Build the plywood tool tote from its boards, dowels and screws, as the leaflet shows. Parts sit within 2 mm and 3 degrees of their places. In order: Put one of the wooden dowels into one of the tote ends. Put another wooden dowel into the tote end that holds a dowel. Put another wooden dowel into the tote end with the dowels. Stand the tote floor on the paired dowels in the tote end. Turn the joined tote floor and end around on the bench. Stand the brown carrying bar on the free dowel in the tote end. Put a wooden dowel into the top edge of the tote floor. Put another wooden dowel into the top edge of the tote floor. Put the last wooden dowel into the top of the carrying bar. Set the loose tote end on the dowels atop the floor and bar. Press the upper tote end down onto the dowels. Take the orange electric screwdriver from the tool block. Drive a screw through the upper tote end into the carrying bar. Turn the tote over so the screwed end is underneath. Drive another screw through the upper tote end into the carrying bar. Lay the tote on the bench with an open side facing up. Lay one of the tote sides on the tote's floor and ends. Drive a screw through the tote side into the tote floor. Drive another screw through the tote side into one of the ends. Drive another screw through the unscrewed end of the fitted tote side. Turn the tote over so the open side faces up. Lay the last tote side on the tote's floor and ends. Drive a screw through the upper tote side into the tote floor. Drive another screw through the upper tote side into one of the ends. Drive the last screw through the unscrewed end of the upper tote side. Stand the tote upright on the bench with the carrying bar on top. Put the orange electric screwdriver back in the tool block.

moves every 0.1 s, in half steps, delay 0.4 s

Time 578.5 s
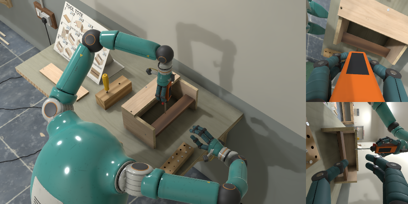C549 R539864518426499567501400499041t500470645i512528647m488528647e559824421 L507833550499600499542502591035t500526645i512474646m488474646e435770570

B499501497
B498502487
B496505472
R498500498500500498500 B494508457
B492510445
Lm500530489 B491511437
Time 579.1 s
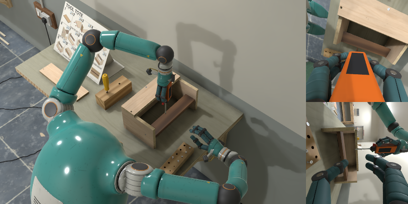C549 R539864516427499568501400499041t500470645i512528647m488528647e558824419 L508833549499600498544502590035t500526645i512474646m488474646e436771570

R500500500 B490513430
B489513427
B489513427
B490513431
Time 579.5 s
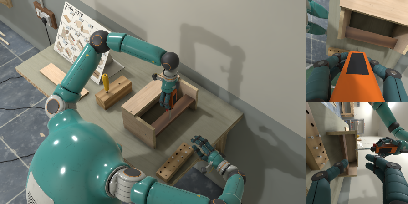C549 R540864498438500579500400499041t500470645i512528647m488528647e543824400 L514833536499600499557502582035t500526645i512474646m488474646e446771567

L500498500 B491512437
B493510446
B494507459
B496505472
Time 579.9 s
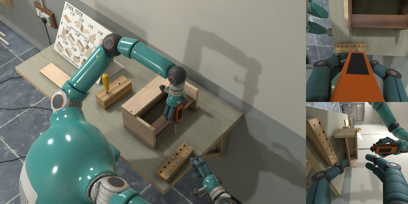C549 R536864474457499590499400499041t500470645i512528647m488528647e518824377 L519833516499600499573502568035t500526645i512474646m488474646e460771561

B498502487
hold
hold
hold
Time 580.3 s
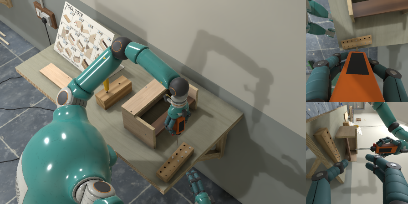C549 R531864460469499595499400499041t500470645i512528647m488528647e501824366 L520833504499600499581502558035t500526645i512474646m488474646e467771557

hold
L500508500
L502520500500498498500
L504538500
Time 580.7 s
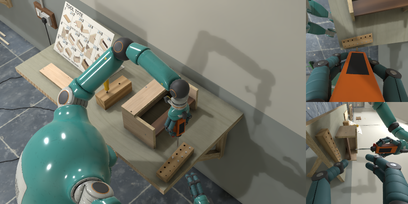C549 R531864459469499595500400499041t500470645i512528647m488528647e500824366 L520833503499600499582502558035t500526645i512474646m488474646e467771556

L506552500500498498500
L506562500500496498500
L504560500
L502550500
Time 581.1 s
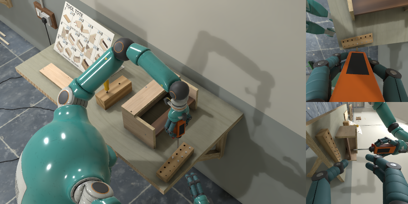C549 R531864459469499595499400499041t500470645i512528647m488528647e500824366 L520837503500600499581501558035t500526645i512474646m488474646e468772557

L502536500
L502522500
L500512500
hold
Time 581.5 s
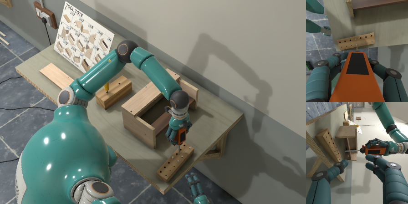C549 R531864459469499595499400499041t500470645i512528647m488528647e500824366 L521850503500600499580500560035t500526645i512474646m488474646e471776558

hold
hold
hold
hold
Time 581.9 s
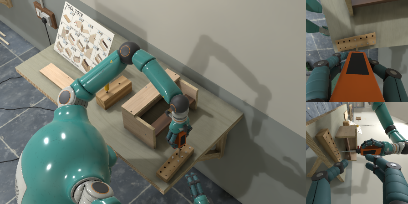C549 R531864459469499595499400499041t500470645i512528647m488528647e500824366 L521854503500600499580500560035t500526645i512474646m488474646e472777558

L498502500
L496510500
L494516500
L496518500
L496516500
L498512498
L500506498
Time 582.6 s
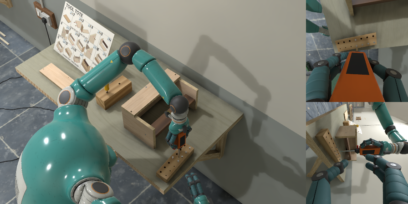C549 R531864459469499595499400499041t500470645i512528647m488528647e500824366 L521856503500600499580500560035t500526645i512474646m488474646e472778558

L500504500
L500504500
L500504500
L500506500
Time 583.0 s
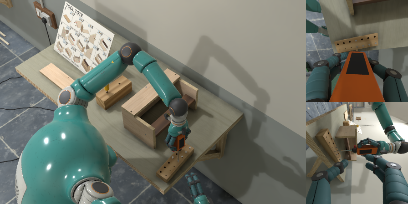C549 R531864459469499595499400499041t500470645i512528647m488528647e500824366 L520859503500600499580500560035t500526645i512474646m488474646e473779558

L498506500
L498506500
hold
hold
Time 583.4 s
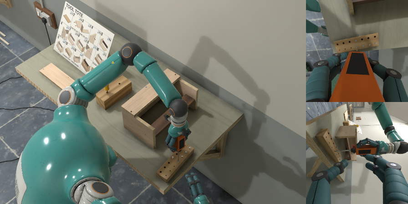C549 R531864459469499595499400499041t500470645i512528647m488528647e500824366 L520860503500600499580500560035t500526645i512474646m488474646e473779558

hold
hold
hold
hold
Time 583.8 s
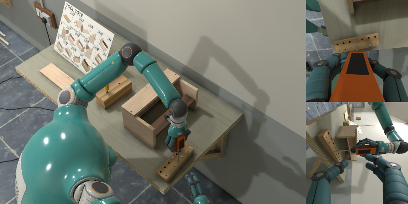C549 R531864459469499595499400499041t500470645i512528647m488528647e500824366 L520860503501600499580500560035t500526645i512474646m488474646e474780558

hold
hold
L500500502
L500494502
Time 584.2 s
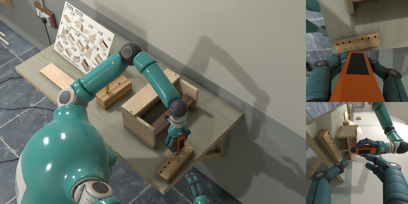C549 R531864459469499595499400499041t500470645i512528647m488528647e500824366 L520860503501600499580500560035t500526645i512474646m488474646e474780558

L500482500
L500468498
L500458500
L500454506500498500500
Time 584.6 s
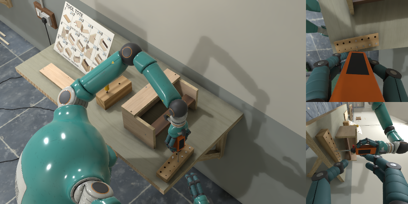C549 R531864459469499595500400499041t500470645i512528647m488528647e500824366 L520860503500600499580500560035t500526645i512474646m488474646e473780558

L498452522500496500500
L499452542500492500500
L499452570500486500500
L498454594500482500500
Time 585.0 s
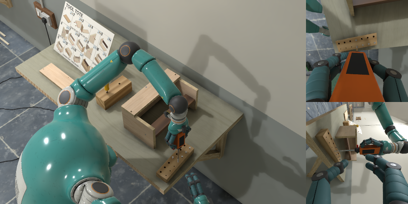C549 R531864459469499595499400499041t500470645i512528647m488528647e500824366 L520853504500600499580500560035t500526645i512474646m488474646e471777559

L498454608500480500500
L498452616500478500500e451490557
L498452618500478500500
L498452616500478500500
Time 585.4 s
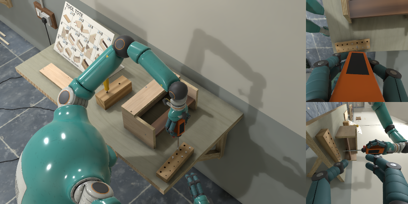C549 R531864459469499595499400499041t500470645i512528647m488528647e500824366 L520843518501600499574500567035t500526645i512474646m488474646e465774568

L498454616502478500500
L500454618502478500500
L498454616500478500500
L498454618500478500500e474502521
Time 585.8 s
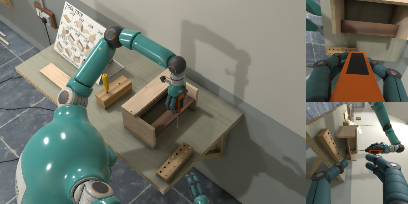C549 R531864459469499595499400499041t500470645i512528647m488528647e500824366 L520833543501600499562501579035t500526645i512474646m488474646e454773581

L498452618502478500500e482500512
L498452616502478500500e492504508
L500452616502478500500e502504502
L500456616500478500500e514506496
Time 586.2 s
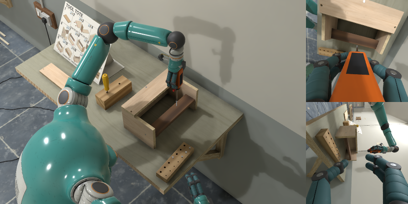C549 R531864460469499595500400499041t500470645i512528647m488528647e500824366 L520823569501600499548501588035t500526645i512474646m488474646e447774588

L500464602500480500500
L500478586502482500500
L501494562502488500500
L501512536502494500500
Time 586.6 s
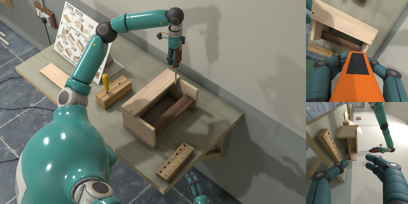C549 R531864460469500595499400499041t500470645i512528647m488528647e500824366 L520813594501600499533501594035t500526645i512474646m488474646e448775589

L500526516502496500500
L500528506
L500522500
L500512498
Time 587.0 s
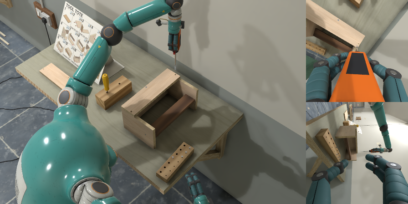C549 R531864459469500595500400499041t500470645i512528647m488528647e500824366 L520812608501600499524500597035t500526645i512474646m488474646e452778588

L500504498
hold
hold
hold
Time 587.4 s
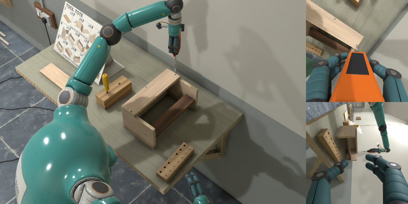C549 R531864460469500595499400499041t500470645i512528647m488528647e500824366 L520817609501600500523500597035t500526645i512474646m488474646e450780590

hold
L500502498
L500506498
L500508498
